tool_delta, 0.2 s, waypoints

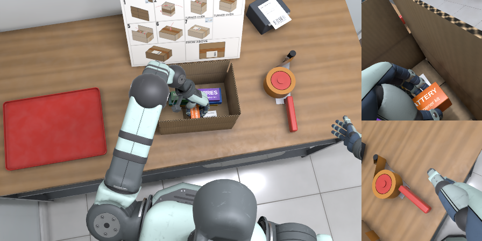R 449 1001 250, -81 36 46, 54 77 34, 24, tips 46 87 62, 22 120 82, 4 127 88, -15 121 82. L 59 1135 327, -14 93 -35, -98 -18 -7, 27, tips 13 -19 104, 18 -59 106, 4 -58 106, -11 -58 102. Base. Camera 1222, 1 97 26, 100 -1 0

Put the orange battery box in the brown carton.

R500500500500500500501t500500500i500499501m500502497r500500500 L486492539501499499485t500485497i500508498m500505499r501502499 B500500500
